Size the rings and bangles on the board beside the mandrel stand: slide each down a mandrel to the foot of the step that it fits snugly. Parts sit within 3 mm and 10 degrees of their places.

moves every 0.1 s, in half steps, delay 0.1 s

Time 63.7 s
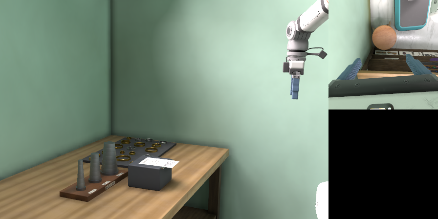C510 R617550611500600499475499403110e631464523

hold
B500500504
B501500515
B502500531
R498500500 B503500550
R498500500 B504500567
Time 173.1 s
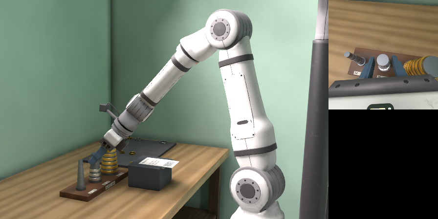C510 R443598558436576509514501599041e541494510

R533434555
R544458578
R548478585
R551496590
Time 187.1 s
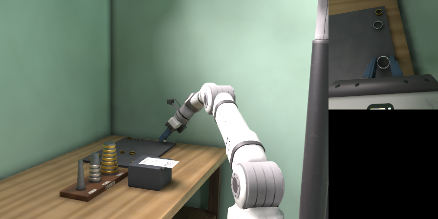C510 R497612692441576526541501591030e546549586

R476414443500498498500
R470424427499496498500
R464438418
R461448411498494500500
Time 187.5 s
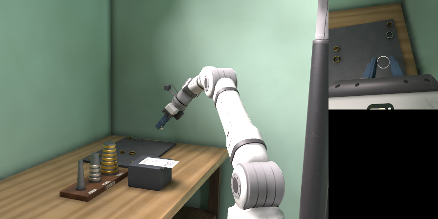C510 R493595683441577526540500591030e545533576

R460458405499494498500
R459466402499492498500
R459474400499492498500
R459478400499492498500
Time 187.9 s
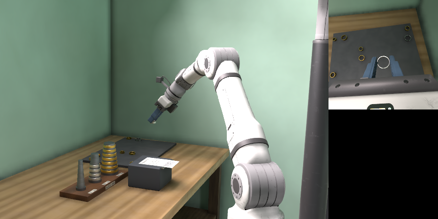C510 R484584661441578523537500593030e543517561

R458482398499494498500
R458486398497492497500
R458490398497492497500
R457492400499492498500
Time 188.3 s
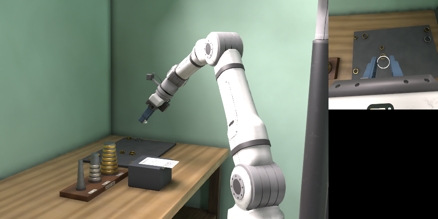C510 R477581643441578520533500594030e542506545

R456494397499492498500
R456496397499492498500
R456500397499492498500
R458502398499492498500
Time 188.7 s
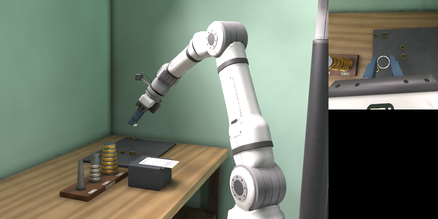C510 R467579618442580516527500596030e542499532

R458502398499492498500
R457502400499492498500
R455504399499494498500
R456508397499494498500
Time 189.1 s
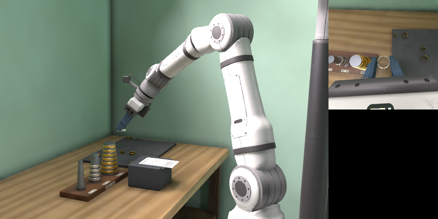C510 R459580597443581512521500598030e543495520

R458508398499494498500
R460508398498494500500
R459510400500494500500
R460510407500494500500
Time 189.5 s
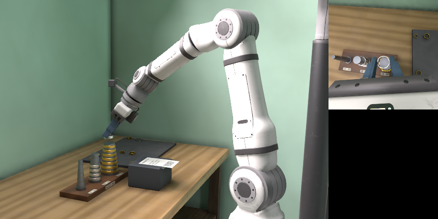C510 R450581575444582510518500598030e544493511

R468508427498496500500
R479506450
R489502475
R498500491500498500500
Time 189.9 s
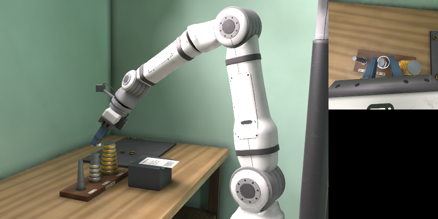C510 R444583561444582508515500599030e545493507

hold
hold
R498518500
R496536499
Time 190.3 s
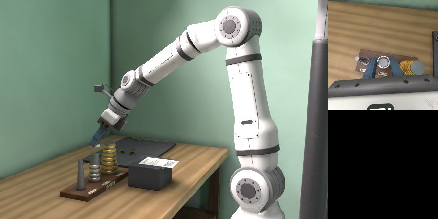C510 R444583558444582508514501599030e545493507

R496542499
R498536500
R500524500
R500516500
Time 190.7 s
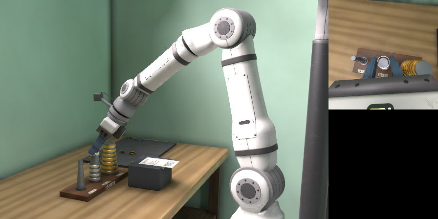C510 R443590558444582508514501599030e541493509

R500510500501500502500
R502510500501500506500
R502508499502500509500
R500510500502500511500
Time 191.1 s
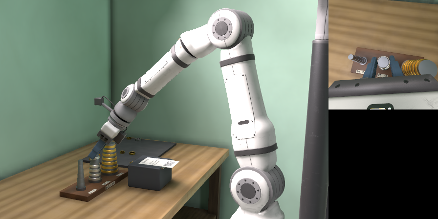C510 R443594558442581508514501599030e541494509

R500510500502500509500
R500510500500500508500
R500506500
hold
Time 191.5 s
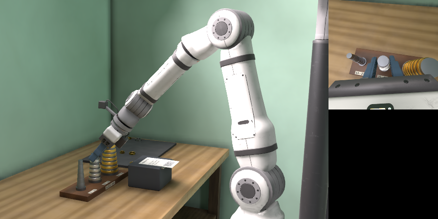C510 R443596558437577509514501599030e541494510

hold
R500500500500500500510
R500500500500500500508
hold
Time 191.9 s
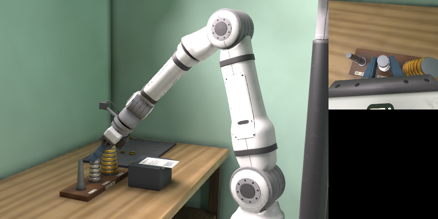C510 R443596558436577508514501599033e541494510

hold
R500496500
R500482500
R501462504
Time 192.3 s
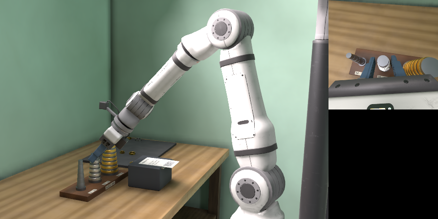C510 R443595558436577508514501599038e541494510

R505444522
R510436545
R514446573
R518464592500502500500
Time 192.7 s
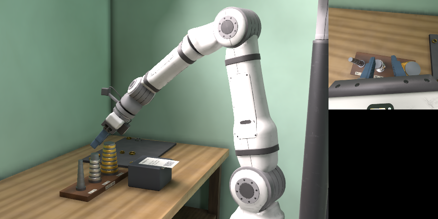C510 R445584564436577508514501599038e545493508

R518478601500506500500
R519482603502508500500
R519486603501510502500
R519490603501514502500
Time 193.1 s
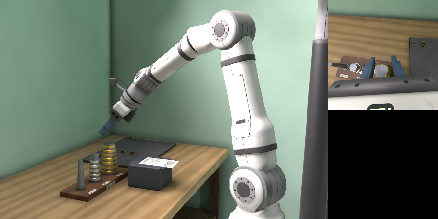C510 R448579583437577510517501598038e542494515

R519494603501514502500
R521496603501514502500
R521500605501516502500
R519502603501518502500
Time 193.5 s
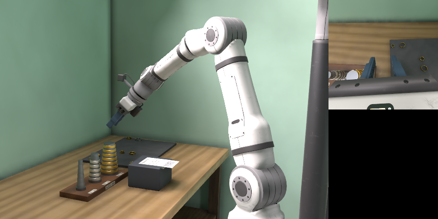C510 R452578607437575517528501596038e539498525

R519504603501518502500
R521506603501518502500
R521508603501518502500
R520512601503518503500
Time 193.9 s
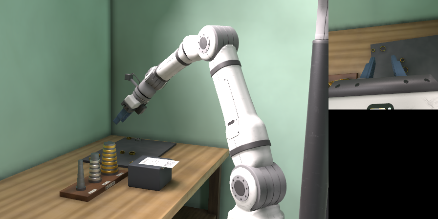C510 R456579629438574526540501592038e536503537

R520514601503518503500
R520516601501518502500
R520520601501518502500
R520524601503516503500
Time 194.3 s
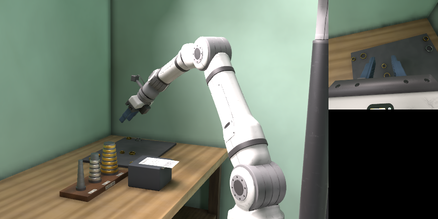C510 R459582651441573534551501586038e534510549

R520526599503516503500
R520528599503518503500
R519532597501516502500
R517536596501516502500
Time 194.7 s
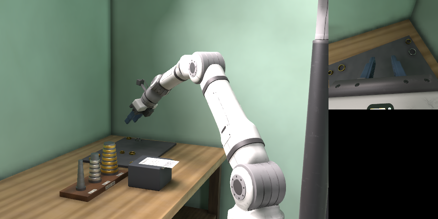C510 R463587669444572541559501580038e532522562

R519542595504514501500
R518546592504514501500
R517548586501512502500
R515550579501512502500
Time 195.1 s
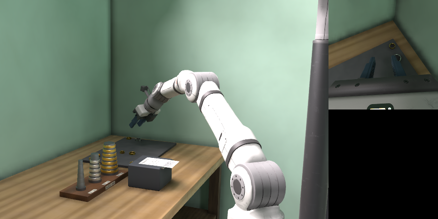C510 R466597691448571548568501573038e530538576

R513542560
R508528539502506500500
R502512519
R501504506
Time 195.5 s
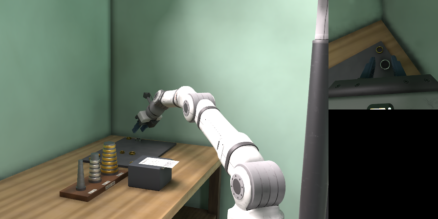C510 R469605702450570551572501569038e529557585

R500500500502500500500
hold
hold
R500518500
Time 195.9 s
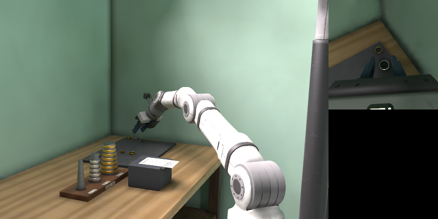C510 R469605703450570552572500569038e529557585

R500536500
R500544500
R500536500
R500522498
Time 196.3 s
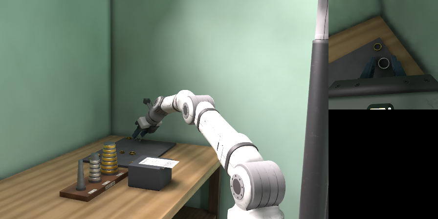C510 R468612703450570552572500569038e529559586

hold
hold
R500498500500500500492
hold
hold
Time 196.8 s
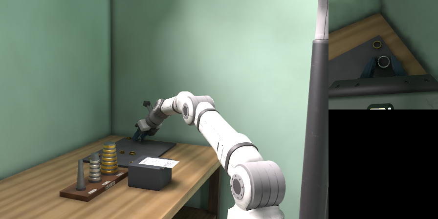C510 R469614703450570552572500569038e529559586

R500500500500500500492
R500500500500500500492
hold
hold
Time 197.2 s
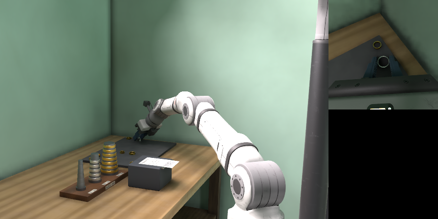C510 R468614703450570552572500569028e529559586

R500500500500500500492
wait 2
R500482498
R499458496
R497430485
R496414472
R492408453498496500500
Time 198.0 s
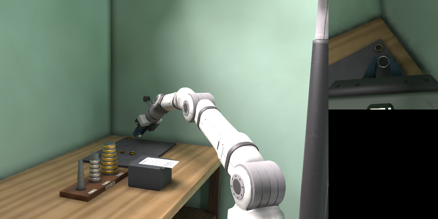C510 R468609702450570552572500569028e529555584

R490416438498494500500
R485430423499492498500
R485440412499492498500
R483450406498492500500
